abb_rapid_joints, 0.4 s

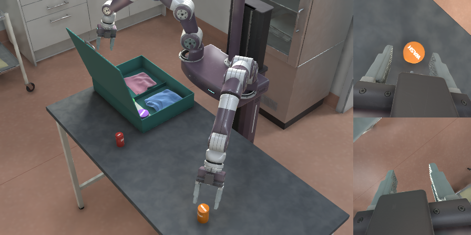R joints 48 15 27 81 7 46 -118, 386 -520 127, 20 -9 -98, 89 -40 22, 60. L joints 33 51 11 56 1 25 -2, 623 555 85, 51 32 -80, 53 -85 0, 68. Torso joints 612. Base. Camera 1283 1208 1317, -47 -58 -66, -78 63 0
T_ROB_R: MoveAbsJ [48.1,15.0,26.8,81.2,7.1,45.6,-118.2], vmax, fine, tool0;
T_ROB_R: g_MoveTo 60.4;
T_ROB_L: MoveAbsJ [33.3,50.9,10.9,55.8,1.2,25.3,-1.9], vmax, fine, tool0;
T_ROB_L: g_MoveTo 68.3;
Set_torso [612.4];
Set_base [0.0,0.0,0.0];

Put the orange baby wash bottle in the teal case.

T_ROB_R: MoveAbsJ [48.1,15.0,26.8,81.2,7.1,45.6,-118.1], vmax, fine, tool0;
T_ROB_L: MoveAbsJ [33.2,51.4,10.8,55.4,1.0,25.2,-1.7], vmax, fine, tool0;
T_ROB_L: g_MoveTo 65.3;
Set_base [0.2,0.1,0.0];
